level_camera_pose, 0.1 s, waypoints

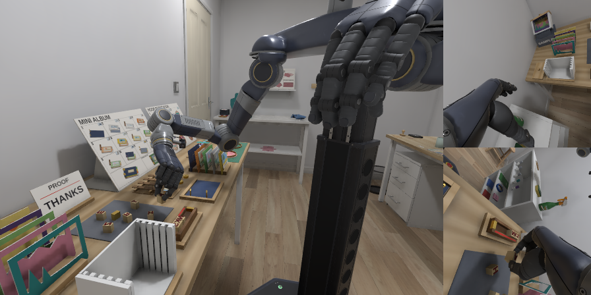R -164 297 583, -31 86 -40, 79 0 -62, 8, tips 15 30 124, 16 61 126, 7 45 63, -10 43 56, -22 42 51. L 152 25 264, 0 100 0, 84 0 55, 96, tips 15 12 123, 21 -106 124, 4 -106 125, -13 -107 122, -28 -104 102. Base. Camera 384, 0 26 97, 100 -2 0
R459574396469586460579500438008t500500500i500500500m500500500r500500500l500500500 L538506316500600500584500555096t500500500i500500500m500500500r500500500l500500500 B500500500

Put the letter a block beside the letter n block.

R473574390486587452596500472000t502517495i503483494m500499500l501499501
